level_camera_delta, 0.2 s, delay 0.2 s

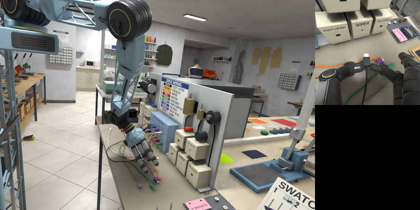R 24 478 822, 68 72 -11, -4 -11 -99, 12, tips 0 -20 159, 30 95 176, 0 15 161, -30 95 176. Base. Camera 565, 3 24 97, 99 -11 0

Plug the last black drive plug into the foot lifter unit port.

R538508558502467500489t500519488m500470479r500499500 B500500500
